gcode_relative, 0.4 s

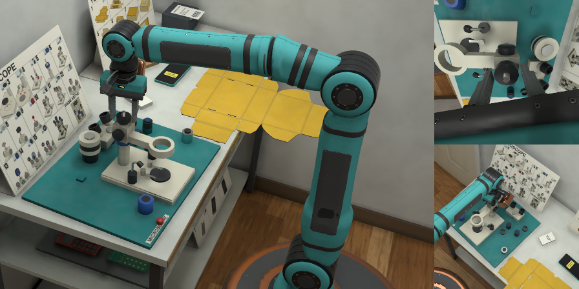R 632 -76 192, 0 0 -100, 100 3 0, 47. Camera 249 1182 1158, 8 -78 -62, -98 -18 10

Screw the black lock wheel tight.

G91 G1 X0.0 Y0.5 Z-0.3 A0.1 B-0.1 C46.1 S46.8
